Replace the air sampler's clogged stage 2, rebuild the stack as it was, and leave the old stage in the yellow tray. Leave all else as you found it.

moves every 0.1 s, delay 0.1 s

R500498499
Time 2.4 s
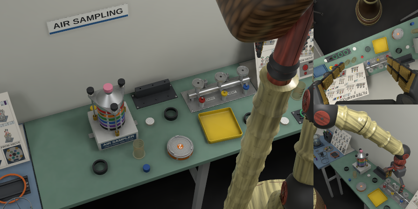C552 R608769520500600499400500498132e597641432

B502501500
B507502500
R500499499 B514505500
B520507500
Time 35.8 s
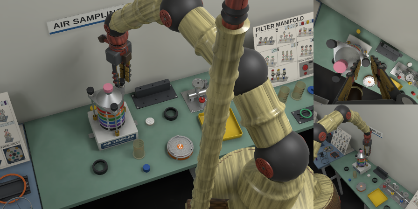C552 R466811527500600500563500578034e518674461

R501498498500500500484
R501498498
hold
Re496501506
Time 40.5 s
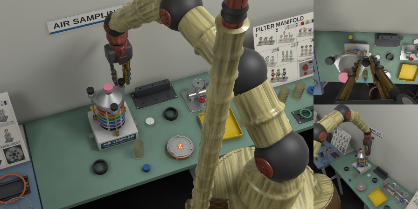C552 R466810526500600500591500542032e517673461

hold
hold
hold
R502498499500523501500
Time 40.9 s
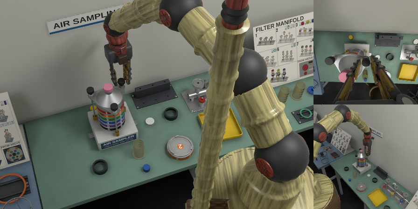C552 R466810527500600500591500542034e517673462

R502498499500546501500
R501498499500557500500
R501498499500558500500
R501498499500558500500
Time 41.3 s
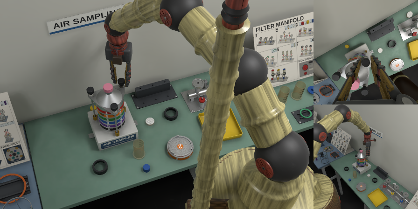C552 R466810527500600500598500481034e518673462

R501498499500558500500
R501498499500557500500
R501498498500557500500
R502498498500558501500
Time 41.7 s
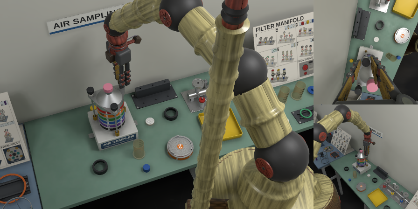C552 R466810527500600500552500415034e517673462

R502498499500558501500
R502498499500558500500
R501498499499558500500
R500498499500558501500
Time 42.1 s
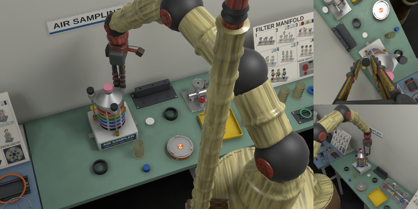C552 R467810527500600500471500404034e518673461

R501498499500558501500
R502498498500557500500
R502498499499557500500
R501498499500558500500
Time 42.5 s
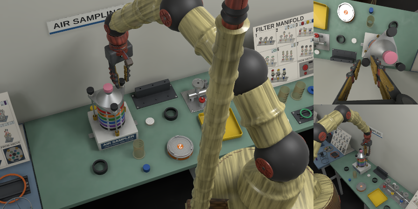C552 R466810527500600500410500456034e518673461

R501498499500558501500
R501499498500558501500
R502498498500558501500
R501498499500558500500
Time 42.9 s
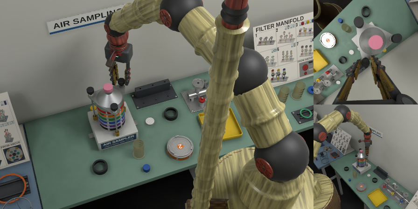C552 R466811527500600500407500538034e518673461

R501498499499558500500
R501498499499557501500
R502498499500557501500
R502498498500558500500
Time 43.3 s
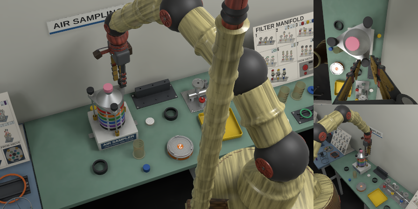C552 R466811527500600500465500594034e518674462

R501498498500558500500
R500498499500558500500
R501498499500554500500
R501498499500535500500
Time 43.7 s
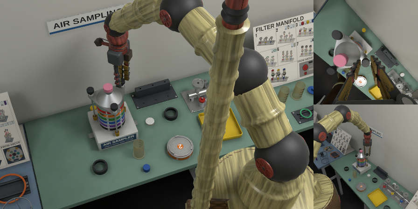C552 R466811527500600500546500589034e518674462

Re496501506
hold
R502498498500500500484
hold
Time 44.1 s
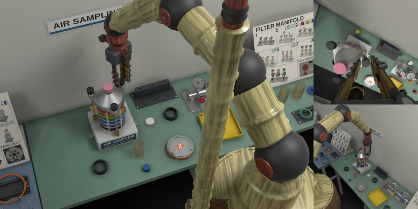C552 R466811527500600500563500577034e517673462

R501497499
hold
hold
hold
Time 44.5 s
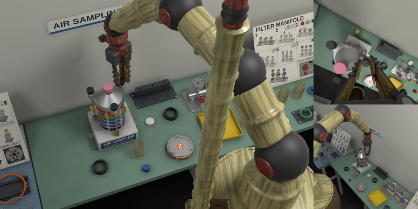C552 R466811527500600500563500577027e517673462

hold
hold
R501498500500496501500
R501498500501478500490
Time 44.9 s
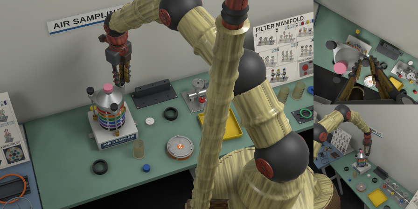C552 R466811527500600500563500578026e517673462

R501498500501458500500
R501498500500447500500
R501498500501444500500
R501498500501444500500
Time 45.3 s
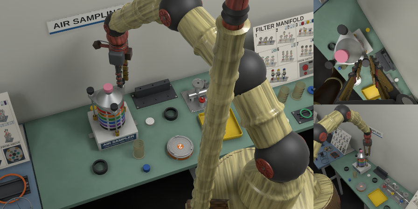C552 R466811527500600500509500600026e517674462

R501498500501444500500
R501497500501444500500
R501497500501444500500
R501497500501444500500
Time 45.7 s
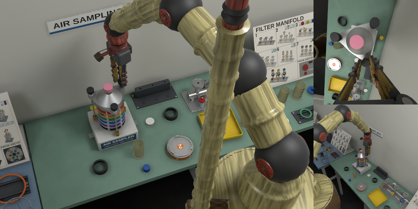C552 R466811527500600500428500569026e517673462

R501497500501444500500
R501497500501444500500
R501497500501444500500
R501497500501444500500
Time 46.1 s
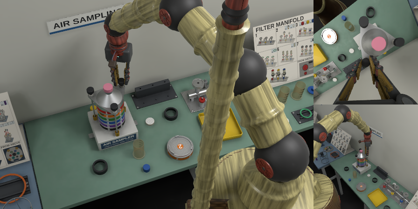C552 R467811527500600500400500507026e517673462

R501497500501444500500
R501497500501444500500
R501497499501448500510
R501497499501467500508
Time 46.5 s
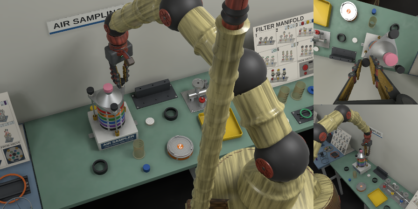C552 R467811527500600500431500428026e517673462

R501497499500487500500
hold
R501498499
Re495503504
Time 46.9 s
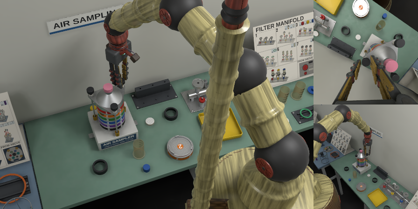C552 R466810527500600500439500420034e517673462

hold
hold
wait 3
R502498498
hold
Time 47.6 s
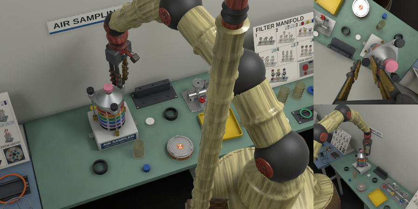C552 R466810527500600500439500421034e517673462

hold
hold
R501498499500519501500
R501498499500539501500
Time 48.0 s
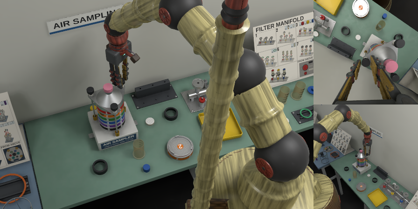C552 R466810527500600500432500427034e517673462

R502498498500548500500
R502498498500549500500
R501498498500549500500
R501498499500549500500
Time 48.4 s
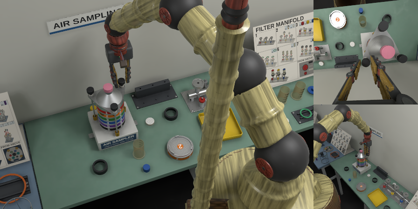C552 R467810527500600500401500488034e517673462

R501498499500549500500
R501498499500549501500
R501498498500549501500
R502498498500546500503
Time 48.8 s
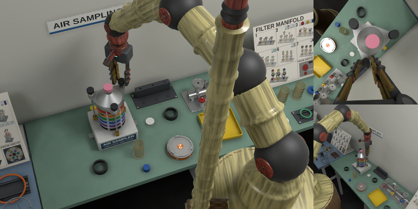C552 R466810527500600500412500548034e517673462

R502498498501532499500
R501498499503516497500
R500498499504509495500
R499498498505509493500
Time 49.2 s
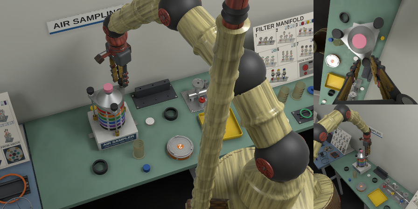C552 R467811527503600502438500578036e517673461

R500498498505509493500
R501499498505507494500
R501499498503505496500
R501499498502504497500
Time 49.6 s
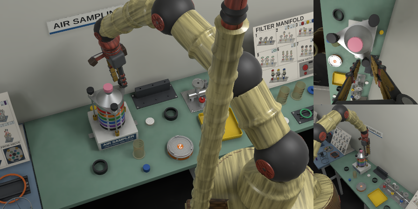C552 R466811526513599508447500585037e513674459

hold
hold
hold
R502497499500500500481
hold
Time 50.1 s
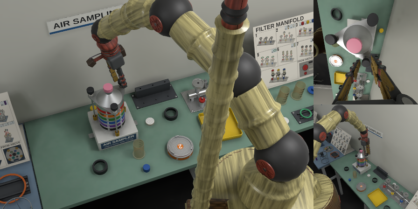C552 R466811526515598509449500586037e511675459

hold
hold
hold
hold
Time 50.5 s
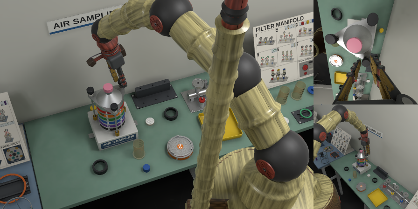C552 R466811526515598509450500586030e511675459

R501498498
hold
hold
hold
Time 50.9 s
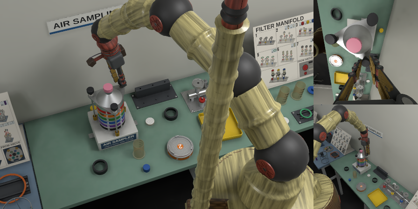C552 R466811526515598509450500586027e511675459

R501498498500496500500
R501498498500488500500
R501498498500482500500
R502498498500481500500
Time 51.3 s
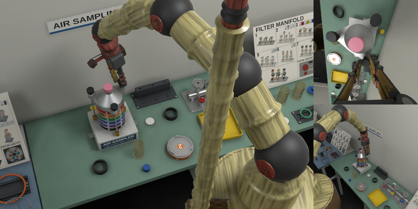C552 R466811526514598511441500580026e511674458

R502498497500481500500
R502498497500481500500
R502498497500480500500
R502498497500480500500
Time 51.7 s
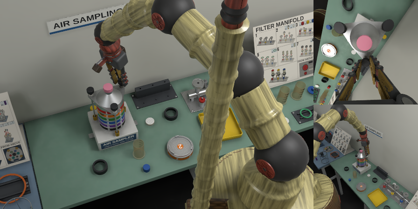C552 R466811526511598514421500561026e512672457

R502498497500480500500
R502498497500481500500
R502498497500481500500
R502498497500481500500
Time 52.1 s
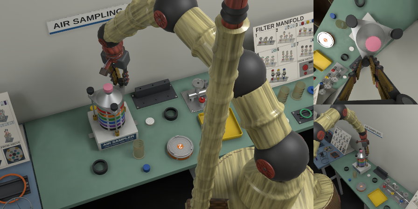C552 R466811526506598517407500537026e514670456

R502498497500480500500
R502498497500480500500
R502498498500481500500
R502498498499481500500
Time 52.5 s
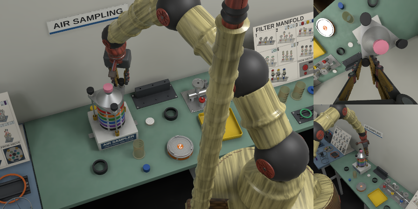C552 R466811526501598518400500509026e515668456

R502498498499480500500
R502498498500480500500
R502498498500481500500
R502498498500481500500
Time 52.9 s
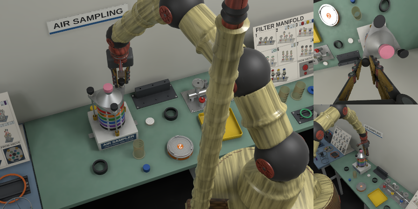C552 R467811526496598518402500481026e517667456

R502498498500485499500
hold
R502498498499498500500
hold
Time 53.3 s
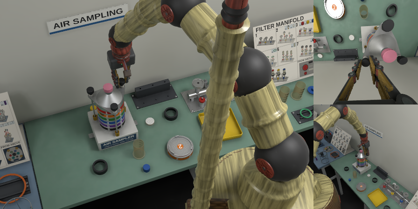C552 R467811526494598517406500465026e518666457

hold
hold
R502488498
R502478498
